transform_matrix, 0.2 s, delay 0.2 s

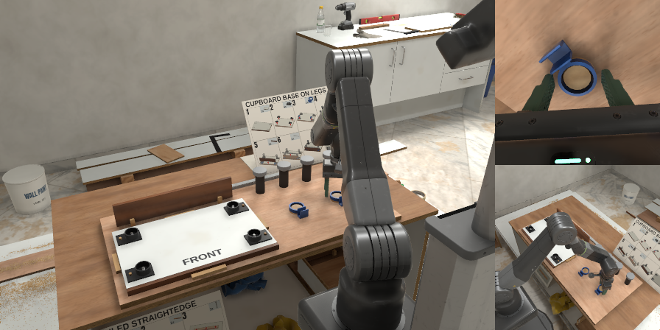R 552 -245 859, 0 0 -100, 53 85 0, 64. Base. Camera -508 520 1671, 81 -33 -48, -39 -92 -3
matrix: -0.849 0.528 -0.001 0.552 0.528 0.849 0.000 -0.245 0.001 0.000 -1.000 0.859; gripper: 0.064
base: 0.000 0.000 0.000

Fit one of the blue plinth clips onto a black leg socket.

matrix: -0.849 0.528 -0.003 0.552 0.528 0.849 0.002 -0.245 0.003 0.000 -1.000 0.859; gripper: 0.043
